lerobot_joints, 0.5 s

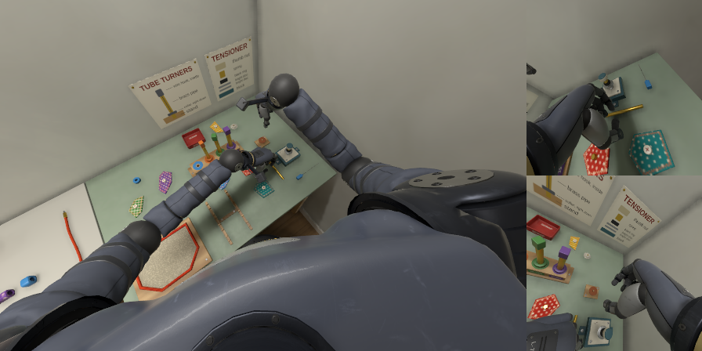R joints 28 25 -27 114 17 -94 33, 540 -175 1013, 0 0 -100, 100 0 0, 20, tips 15 23 124, 15 71 126, 6 43 74, -10 40 66, -22 39 59. L joints 32 8 -67 87 40 -48 3, 418 -156 863, -8 -20 -98, -48 87 -14, 8, tips 17 -30 106, 18 -63 108, 6 -43 74, -10 -40 66, -22 -39 59. Torso joints 810. Base. Camera 108 -21 1499, 41 -14 -90, -33 -94 0
{"right_j1.pos": 27.5, "right_j2.pos": 24.7, "right_j3.pos": -26.9, "right_j4.pos": 114.2, "right_j5.pos": 16.9, "right_j6.pos": -93.8, "right_j7.pos": 33.2, "right_grip.pos": 21, "right_thumb_x.pos": 15.4, "right_thumb_y.pos": 22.6, "right_thumb_z.pos": 124.3, "right_index_x.pos": 15.5, "right_index_y.pos": 71.3, "right_index_z.pos": 125.8, "right_middle_x.pos": 6.1, "right_middle_y.pos": 43.4, "right_middle_z.pos": 74.4, "right_ring_x.pos": -9.6, "right_ring_y.pos": 39.9, "right_ring_z.pos": 65.7, "right_little_x.pos": -21.5, "right_little_y.pos": 39.3, "right_little_z.pos": 59.1, "left_j1.pos": 32.4, "left_j2.pos": 8.3, "left_j3.pos": -66.8, "left_j4.pos": 87.1, "left_j5.pos": 39.7, "left_j6.pos": -48.0, "left_j7.pos": 3.5, "left_grip.pos": 8, "left_thumb_x.pos": 17.3, "left_thumb_y.pos": -30.2, "left_thumb_z.pos": 106.2, "left_index_x.pos": 17.9, "left_index_y.pos": -63.1, "left_index_z.pos": 107.5, "left_middle_x.pos": 5.8, "left_middle_y.pos": -43.1, "left_middle_z.pos": 73.8, "left_ring_x.pos": -9.7, "left_ring_y.pos": -40.3, "left_ring_z.pos": 66.1, "left_little_x.pos": -21.5, "left_little_y.pos": -38.6, "left_little_z.pos": 59.5, "t1.pos": 809.9, "forward.pos": 0.0, "left.pos": 0.0, "turn_left.pos": 0.0}

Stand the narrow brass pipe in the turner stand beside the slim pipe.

{"right_j1.pos": 27.6, "right_j2.pos": 24.7, "right_j3.pos": -26.9, "right_j4.pos": 114.2, "right_j5.pos": 17.0, "right_j6.pos": -93.9, "right_j7.pos": 33.2, "right_grip.pos": 21, "right_thumb_x.pos": 15.6, "right_thumb_y.pos": 22.2, "right_thumb_z.pos": 124.3, "right_index_x.pos": 15.4, "right_index_y.pos": 71.4, "right_index_z.pos": 125.7, "right_middle_x.pos": 6.0, "right_middle_y.pos": 43.7, "right_middle_z.pos": 74.1, "right_ring_x.pos": -9.6, "right_ring_y.pos": 39.8, "right_ring_z.pos": 65.7, "right_little_x.pos": -21.4, "right_little_y.pos": 39.3, "right_little_z.pos": 58.9, "left_j1.pos": 38.7, "left_j2.pos": -1.9, "left_j3.pos": -76.9, "left_j4.pos": 74.5, "left_j5.pos": 39.7, "left_j6.pos": -49.5, "left_j7.pos": -2.7, "left_grip.pos": 8, "left_thumb_x.pos": 17.6, "left_thumb_y.pos": -29.7, "left_thumb_z.pos": 106.4, "left_index_x.pos": 17.6, "left_index_y.pos": -62.6, "left_index_z.pos": 107.2, "left_middle_x.pos": 5.6, "left_middle_y.pos": -43.2, "left_middle_z.pos": 73.8, "left_ring_x.pos": -9.8, "left_ring_y.pos": -40.4, "left_ring_z.pos": 66.2, "left_little_x.pos": -21.3, "left_little_y.pos": -38.8, "left_little_z.pos": 58.9, "t1.pos": 809.0, "forward.pos": 0.0, "left.pos": 0.0, "turn_left.pos": 0.0}
